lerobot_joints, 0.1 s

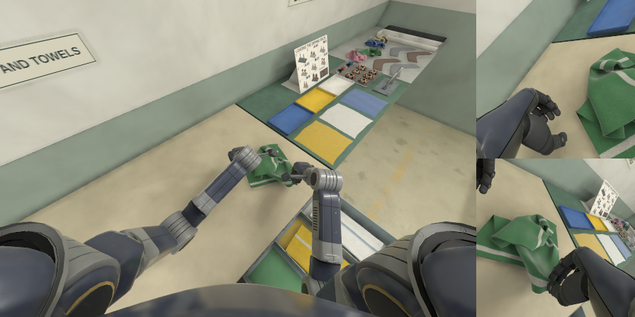R joints -22 -3 31 112 4 -73 -4, 432 -246 893, -1 0 -100, 100 -7 -1, 1, tips 17 39 123, 20 56 125, 4 56 124, -13 51 122, -28 52 109. L joints -19 28 -27 81 -19 -86 57, 508 -18 899, 0 0 -100, -97 -24 0, 31, tips 15 -24 124, 21 -70 125, 4 -70 126, -12 -71 122, -28 -72 109. Torso joints 660. Base. Head 0 54. Camera 106 -1 1511, 58 0 -81, 0 -100 0
{"right_j1.pos": -21.8, "right_j2.pos": -3.2, "right_j3.pos": 30.7, "right_j4.pos": 112.5, "right_j5.pos": 4.3, "right_j6.pos": -73.1, "right_j7.pos": -4.1, "right_grip.pos": 1, "right_thumb_x.pos": 16.7, "right_thumb_y.pos": 39.3, "right_thumb_z.pos": 123.3, "right_index_x.pos": 20.4, "right_index_y.pos": 55.6, "right_index_z.pos": 125.2, "right_middle_x.pos": 3.7, "right_middle_y.pos": 55.6, "right_middle_z.pos": 124.3, "right_ring_x.pos": -12.6, "right_ring_y.pos": 50.9, "right_ring_z.pos": 121.9, "right_little_x.pos": -27.9, "right_little_y.pos": 52.3, "right_little_z.pos": 109.1, "left_j1.pos": -18.9, "left_j2.pos": 27.5, "left_j3.pos": -26.8, "left_j4.pos": 81.2, "left_j5.pos": -19.2, "left_j6.pos": -85.7, "left_j7.pos": 57.2, "left_grip.pos": 32, "left_thumb_x.pos": 15.0, "left_thumb_y.pos": -23.7, "left_thumb_z.pos": 124.5, "left_index_x.pos": 21.2, "left_index_y.pos": -69.5, "left_index_z.pos": 125.5, "left_middle_x.pos": 4.0, "left_middle_y.pos": -69.8, "left_middle_z.pos": 125.5, "left_ring_x.pos": -12.3, "left_ring_y.pos": -70.8, "left_ring_z.pos": 121.9, "left_little_x.pos": -27.7, "left_little_y.pos": -72.3, "left_little_z.pos": 108.8, "t1.pos": 660.1, "forward.pos": 0.0, "left.pos": 0.0, "turn_left.pos": 0.0, "pan.pos": 0.0, "tilt.pos": 54.4}

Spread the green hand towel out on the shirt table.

{"right_j1.pos": -20.3, "right_j2.pos": -2.4, "right_j3.pos": 32.3, "right_j4.pos": 111.6, "right_j5.pos": 9.3, "right_j6.pos": -73.9, "right_j7.pos": -8.4, "right_grip.pos": 0, "right_thumb_x.pos": 16.7, "right_thumb_y.pos": 54.4, "right_thumb_z.pos": 117.2, "right_index_x.pos": 20.0, "right_index_y.pos": 45.3, "right_index_z.pos": 121.2, "right_middle_x.pos": 4.7, "right_middle_y.pos": 53.4, "right_middle_z.pos": 123.7, "right_ring_x.pos": -12.6, "right_ring_y.pos": 50.9, "right_ring_z.pos": 122.0, "right_little_x.pos": -27.9, "right_little_y.pos": 52.3, "right_little_z.pos": 109.1, "left_j1.pos": -20.1, "left_j2.pos": 27.5, "left_j3.pos": -27.1, "left_j4.pos": 81.0, "left_j5.pos": -19.6, "left_j6.pos": -86.2, "left_j7.pos": 58.6, "left_grip.pos": 32, "left_thumb_x.pos": 15.1, "left_thumb_y.pos": -24.3, "left_thumb_z.pos": 124.5, "left_index_x.pos": 21.2, "left_index_y.pos": -69.7, "left_index_z.pos": 125.5, "left_middle_x.pos": 4.0, "left_middle_y.pos": -69.2, "left_middle_z.pos": 125.2, "left_ring_x.pos": -12.3, "left_ring_y.pos": -70.7, "left_ring_z.pos": 122.0, "left_little_x.pos": -27.7, "left_little_y.pos": -72.1, "left_little_z.pos": 108.8, "t1.pos": 660.1, "forward.pos": 0.0, "left.pos": 0.1, "turn_left.pos": 0.0, "pan.pos": 0.1, "tilt.pos": 54.4}
